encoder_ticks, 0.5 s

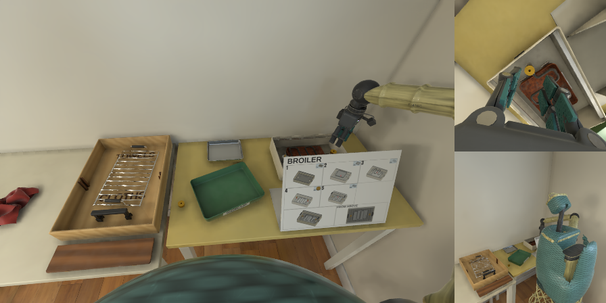R joints 116 64 44 90 103 69 162, 743 -555 153, -1 2 -100, -61 79 2, 45. Torso joints 777. Base. Head -4 47. Camera 130 -7 765, 68 -5 -73, -7 -100 0
3371,2771,2552,3075,3222,2830,3891,45,777,0,0,2048,2003,2583

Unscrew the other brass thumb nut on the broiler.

3338,2760,2540,3061,3213,2791,3906,45,777,0,0,2048,2004,2584
